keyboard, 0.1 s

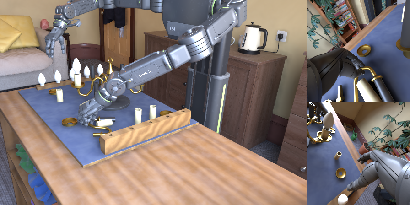R -435 322 1263, 0 100 0, -38 0 -92, 73, tips 12 -3 105, 20 82 106, 5 82 105, -8 34 56, -18 32 50. L -221 488 909, -7 97 24, 96 0 28, 4, tips 13 -30 105, 22 -46 107, 6 -48 105, -8 -35 47, -19 -35 43. Base. Camera 521, 2 40 92, 100 -4 0

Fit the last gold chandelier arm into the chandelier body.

L> d2 w3 e2 x4
